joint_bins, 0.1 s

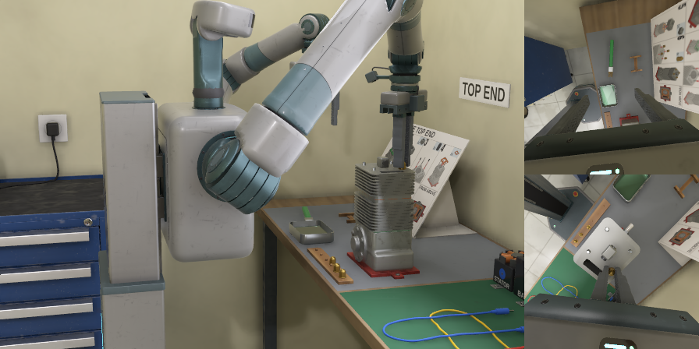R joints 143 -1 -127 93 -32 64 118, 518 66 1114, 0 0 -100, 84 54 0, 15. L joints 131 72 -96 115 117 -114 -43, 420 434 1164, 0 0 -100, 100 -2 0, 108. Torso joints 651. Base. Camera -190 -1444 1428, 23 95 -21, 97 -24 0

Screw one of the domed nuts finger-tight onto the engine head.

128 128 128 128 128 128 128 0 128 128 128 128 128 128 128 214 128 128 128 128
